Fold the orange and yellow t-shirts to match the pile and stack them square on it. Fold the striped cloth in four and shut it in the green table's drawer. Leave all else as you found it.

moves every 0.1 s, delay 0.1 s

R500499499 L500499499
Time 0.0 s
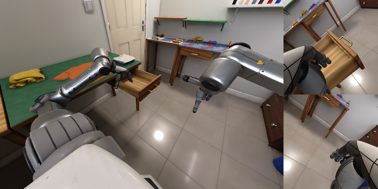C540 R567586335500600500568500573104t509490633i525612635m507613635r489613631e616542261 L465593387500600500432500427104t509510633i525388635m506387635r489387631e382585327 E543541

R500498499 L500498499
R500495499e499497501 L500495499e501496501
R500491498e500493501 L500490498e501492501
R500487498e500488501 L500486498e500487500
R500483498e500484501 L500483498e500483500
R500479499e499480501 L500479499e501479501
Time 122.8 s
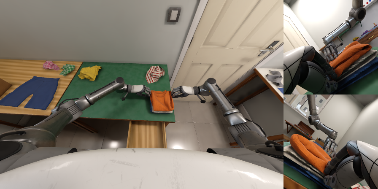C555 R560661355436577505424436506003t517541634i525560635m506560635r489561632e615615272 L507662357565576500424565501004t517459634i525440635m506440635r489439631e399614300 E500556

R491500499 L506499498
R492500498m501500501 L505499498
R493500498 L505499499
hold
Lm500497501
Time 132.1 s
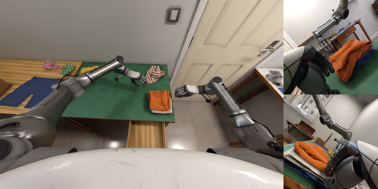C555 R566656353439579504421438506012t516536634i525565635m506565635r489565632e619612269 L492651375541591489412542522040t514477634i524421636m507421635r489420631e405592320 E500556

R493477500500500493500t498491500i500510500m500510500r500510500 L488496491499488500500
R491477501500500492500t499494500r500506500 L488496492499487499500
R489477501500500491500 L488496491499486499500e472497486
R487479501499501491500 L488497490499485500500
R485483501499501491500 L488497489498485500500
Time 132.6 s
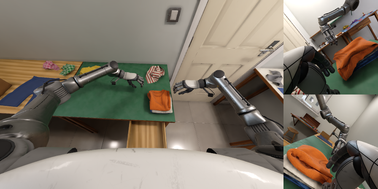C555 R563645354451587504413451507034t515526634i525576635m506576635r489576632e626605269 L487649372542591496409542501040t514477634i524421636m507421635r489420631e391592313 E500556

R483486501500500489500 L488499489498485499500
R477489502499499486500 L488500488498484498500
R472491502499499484500 L488501487498483497500
R467492503499499483500 L487502487498483497500
R463493503500499483500 L488502487498484497500e481491487
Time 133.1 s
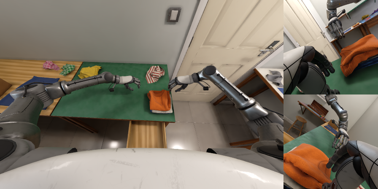C555 R553640356473596502404473507034t515526634i525576635m506576635r489576632e628599276 L481650367544590505414543473040t514477634i524421636m507421635r489420631e377587305 E500556

R462493503500499484500 L492501486498485496500e485513475
R463494503500499486500 L496501484498486496500e492542459
R463495503500499486500 L496502484499486497500e500559448
R462497503499499484500 L494504487499484497500
R462498503499499484500 L494505489499483497500
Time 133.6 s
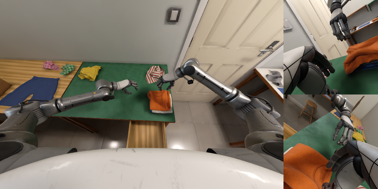C555 R535638358500600500400500505034t515526634i525576635m506576635r489576632e619596292 L478650360546588513426546451040t514477634i524421636m507421635r489420631e370597289 E500556

R465500504500499484500 L495505490499483497500
R468503503500500485500 L497504491500483497500
R471506502500500485500 L498504491500484496500
R474510501500500486500 L499504491501485496500
R476512502500500487500 L499505492501486497500
